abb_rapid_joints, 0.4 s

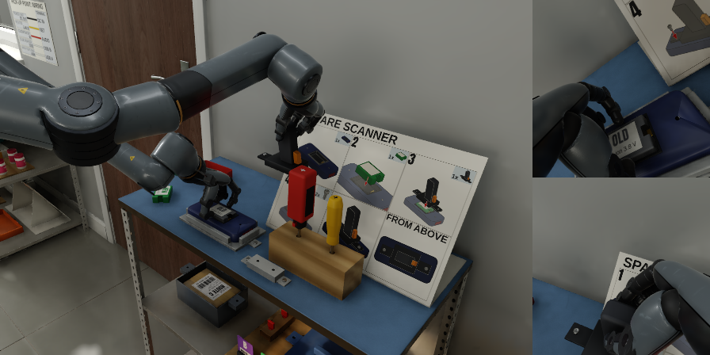R joints 63 39 -38 59 88 -64 2, 744 -150 254, -18 41 -90, 91 42 0, 22, tips 17 25 123, 25 63 125, 6 63 124, -14 43 56. L joints 47 -1 -62 59 3 -86 100, 605 -70 41, 2 0 -100, -84 -54 -2, 26, tips 17 -17 109, 27 -75 110, 6 -44 73, -13 -40 65. Torso joints 716. Base. Camera 347 -958 610, 35 82 -46, 92 -39 0
T_ROB_R: MoveAbsJ [62.8,39.5,-38.4,59.1,88.1,-63.7,2.3], vmax, fine, tool0;
T_ROB_R: g_MoveTo 22.0;
T_ROB_R: Set_thumb [16.8,24.6,123.3];
T_ROB_R: Set_index [25.0,63.1,124.5];
T_ROB_R: Set_middle [5.6,63.1,124.5];
T_ROB_R: Set_ring [-13.6,43.1,56.1];
T_ROB_L: MoveAbsJ [46.7,-1.4,-62.1,59.2,3.0,-86.2,99.6], vmax, fine, tool0;
T_ROB_L: g_MoveTo 26.4;
T_ROB_L: Set_thumb [17.3,-16.6,109.3];
T_ROB_L: Set_index [26.5,-75.1,109.8];
T_ROB_L: Set_middle [5.6,-43.9,73.4];
T_ROB_L: Set_ring [-13.1,-40.3,65.2];
Set_torso [715.8];
Set_base [0.0,0.0,0.0];

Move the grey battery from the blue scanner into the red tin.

T_ROB_R: g_MoveTo 7.4;
T_ROB_R: Set_thumb [19.9,53.0,113.7];
T_ROB_R: Set_index [23.9,50.0,120.3];
T_ROB_R: Set_middle [5.6,49.1,118.5];
T_ROB_R: Set_ring [-13.4,43.2,56.1];
T_ROB_L: MoveAbsJ [46.6,-1.6,-62.4,58.4,3.0,-85.6,99.9], vmax, fine, tool0;
T_ROB_L: g_MoveTo 25.9;
T_ROB_L: Set_thumb [17.3,-17.7,108.0];
T_ROB_L: Set_index [26.5,-74.3,108.9];
T_ROB_L: Set_middle [5.6,-43.4,74.2];
T_ROB_L: Set_ring [-13.2,-40.1,66.3];
Set_base [-0.1,0.0,0.0];
